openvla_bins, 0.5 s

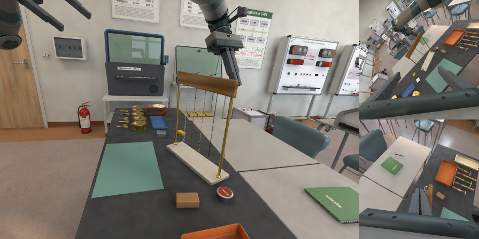R 186 -121 570, 24 97 -9, -83 16 -54, 3. L -365 -346 598, 77 59 26, -29 68 -68, 128. Camera 424, 7 -94 -33

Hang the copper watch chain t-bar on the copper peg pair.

126 131 128 127 127 130 1 128 128 128 128 128 128 255
